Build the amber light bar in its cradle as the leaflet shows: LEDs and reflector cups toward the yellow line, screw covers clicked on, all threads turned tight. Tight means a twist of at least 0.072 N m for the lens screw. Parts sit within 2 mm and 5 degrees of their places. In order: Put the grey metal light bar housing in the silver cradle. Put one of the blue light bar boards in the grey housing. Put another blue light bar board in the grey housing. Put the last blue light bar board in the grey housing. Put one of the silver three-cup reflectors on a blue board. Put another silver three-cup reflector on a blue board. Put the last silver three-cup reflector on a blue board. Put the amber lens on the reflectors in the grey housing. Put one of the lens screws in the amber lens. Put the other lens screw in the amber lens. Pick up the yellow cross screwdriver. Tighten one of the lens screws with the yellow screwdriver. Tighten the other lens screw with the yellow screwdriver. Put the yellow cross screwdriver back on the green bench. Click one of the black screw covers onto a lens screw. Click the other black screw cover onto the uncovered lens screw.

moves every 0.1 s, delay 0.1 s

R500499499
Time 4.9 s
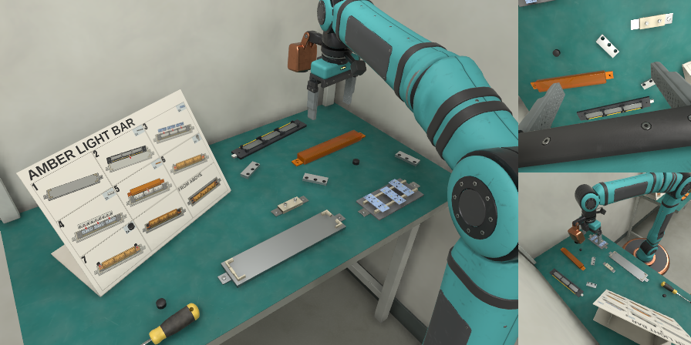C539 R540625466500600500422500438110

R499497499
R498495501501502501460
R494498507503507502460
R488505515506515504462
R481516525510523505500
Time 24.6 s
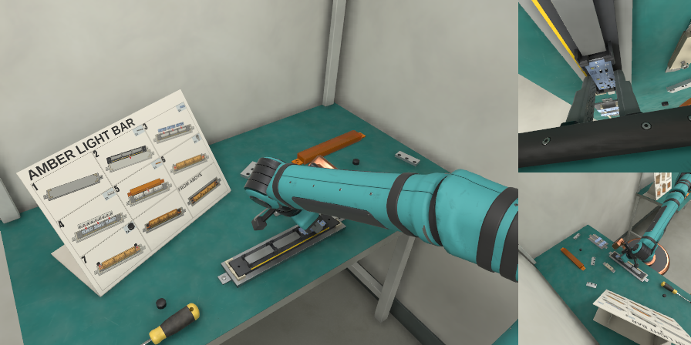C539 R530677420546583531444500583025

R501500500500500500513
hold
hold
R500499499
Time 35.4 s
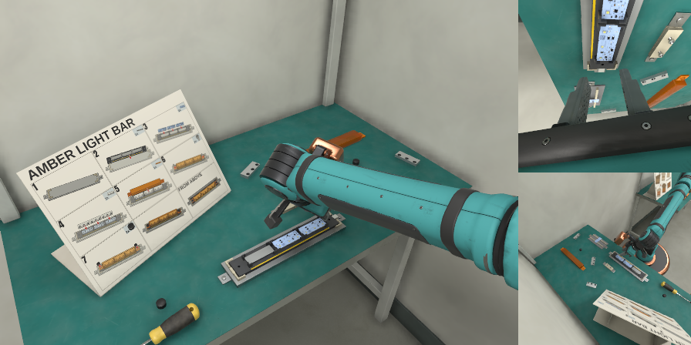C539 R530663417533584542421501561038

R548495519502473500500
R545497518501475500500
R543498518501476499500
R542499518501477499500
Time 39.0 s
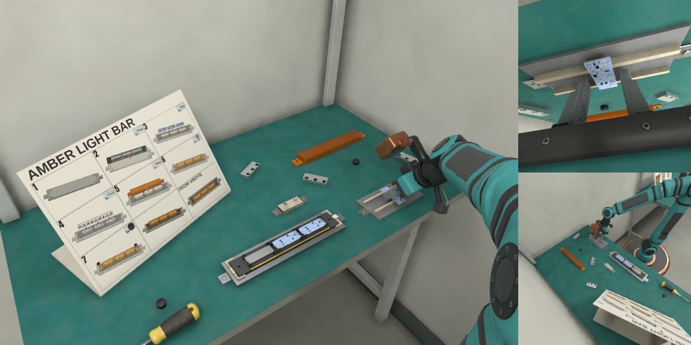C539 R584679451469583546417500445038

hold
hold
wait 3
R500494499
R499488498501499500500
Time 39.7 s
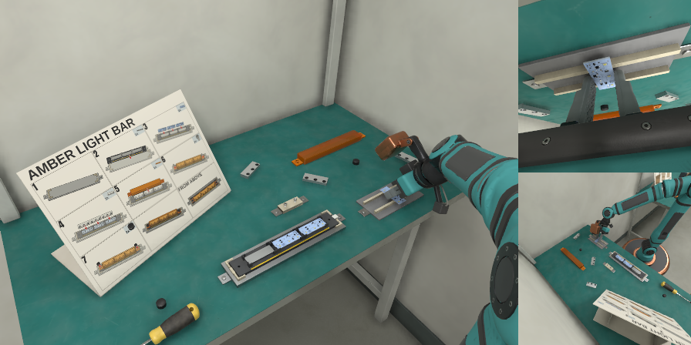C539 R584679451469584546417500445025

R494476496501496500500
R487468492500493500500
R473464484500486500500
R459466476500479500500
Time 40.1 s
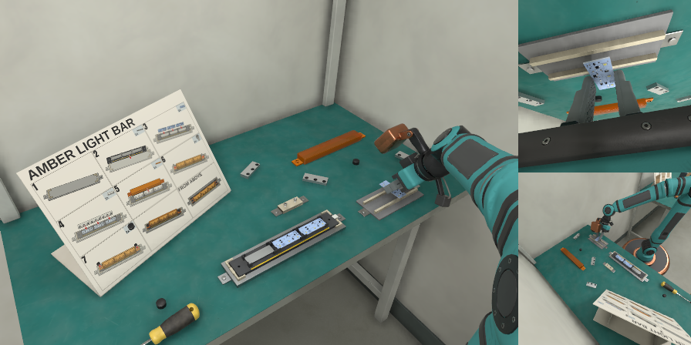C539 R582671450467583544420500440025

R448473469500473500500
R442480466500471501500
R440487464499471501500
R439491464499471501500
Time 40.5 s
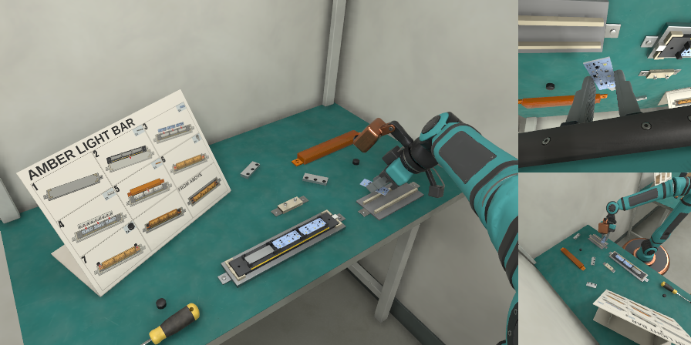C539 R567663441458584535438501422025

R439495463499471501500
R440497464500471501500
R440499463500471501500
R441500464500471501500
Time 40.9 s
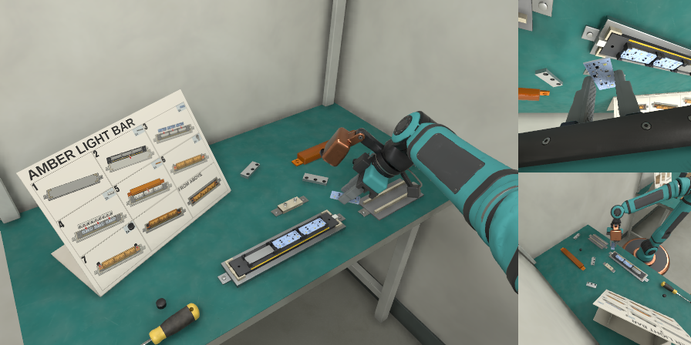C539 R544661427448584516471501404025

R441502464499471501500
R441504464499471501500
R441506464499472501500
R442508464499472501500
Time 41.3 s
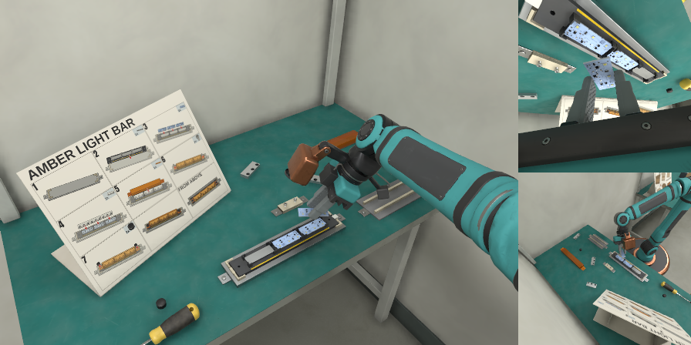C539 R524662414446584498505501400025

R443511465499472501500
R445513466499472501500
R452517470499474501500
R461518475499477501500
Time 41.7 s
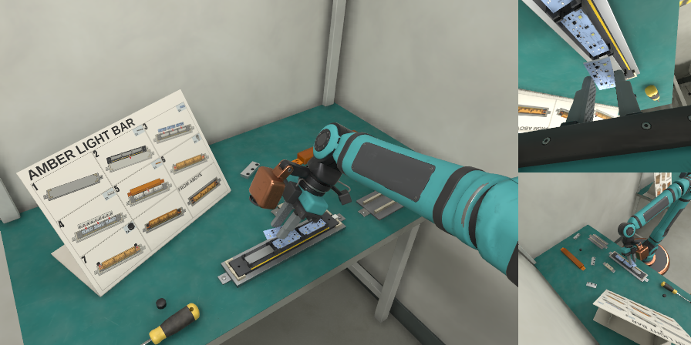C539 R505666402450584480537500407025

R475517483499483501500
R485514490500488501500
R494509495500494501500
hold
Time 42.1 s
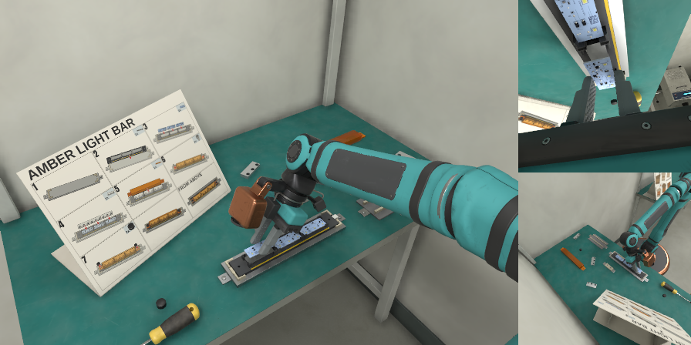C539 R496672397454584470555500416025

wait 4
R501499500
hold
hold
hold
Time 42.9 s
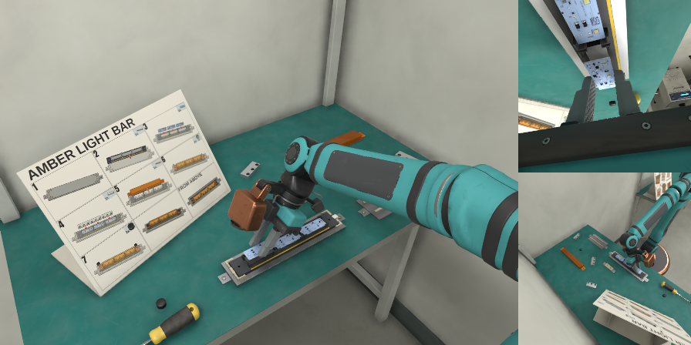C539 R496673397454583470555500417025

R501501500
R501503500
R501505500
R501506499
R501507499
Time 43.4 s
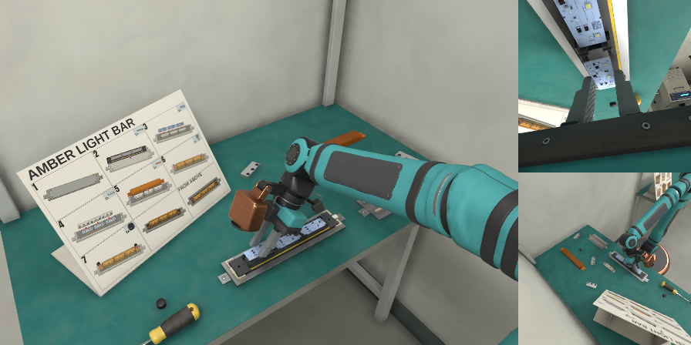C539 R496674397454583470555500417025

R500507499
R500505499
R500504500
hold
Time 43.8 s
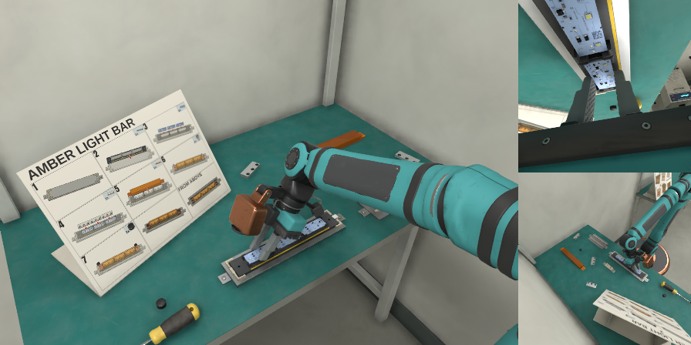C539 R496677397454583469555500417025

hold
hold
R500500499500500500513
hold
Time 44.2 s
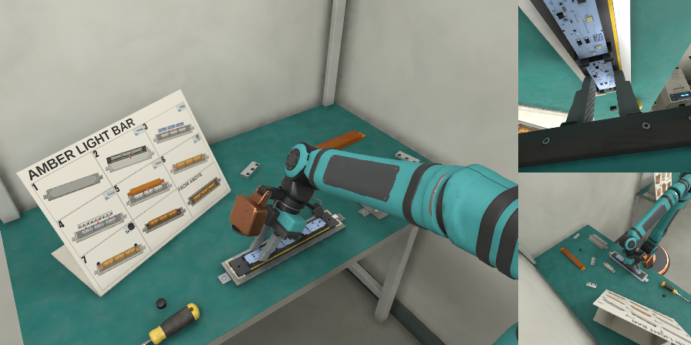C539 R496677397454583469555500417025

hold
hold
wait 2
R501494500
R501488501
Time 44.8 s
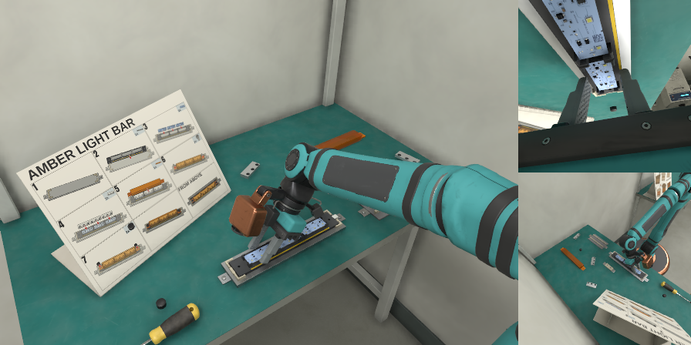C539 R496677397454583469555500417038

R501477506500499500500
R500469514500498500510
R500467529500495500500
R500470544500493501500
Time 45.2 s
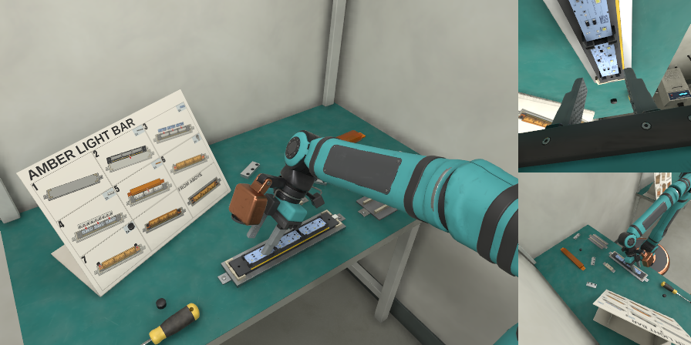C539 R496669400454583469556500417048

R500478556499491501500
R500484562499491501500
R500490564499491501500
R501493564499491501500
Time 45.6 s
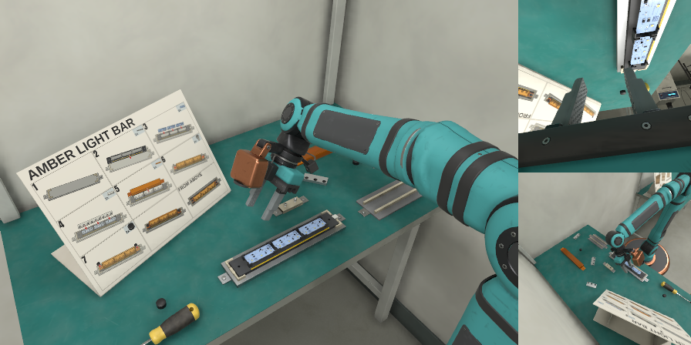C539 R496662419457582463564500424048

R501496564499491501500
R500498564499491501500
R499500564500491501500
R500502564500491501500
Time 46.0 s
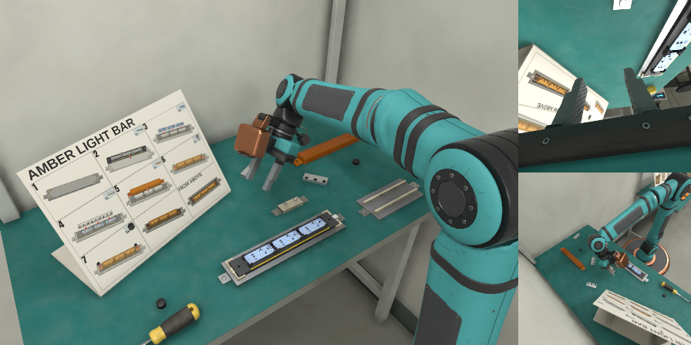C539 R495661441460581458572500431048

R499503563499491501500
R499505563499491501500
R498508563499491501500
R498512561500491501500
